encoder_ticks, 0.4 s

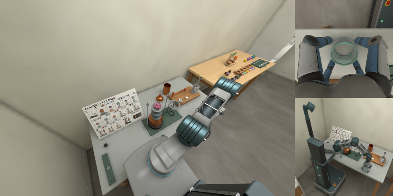R joints 87 -9 54 87 0 39 -122, 165 -596 42, 0 0 -100, 71 70 0, 93, tips 0 -57 157, 55 0 157, 0 56 157, -55 0 157. Torso joints 587. Base. Camera 8 123 837, 57 -34 -75, -51 -86 0
3033,1945,2663,3038,2049,2494,658,93,0,-57,157,55,0,157,0,56,157,-55,0,157,587,0,0,2048

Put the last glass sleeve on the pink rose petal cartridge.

3033,1945,2663,3039,2049,2492,658,76,0,-47,157,47,0,157,0,47,158,-46,0,157,587,0,0,2048
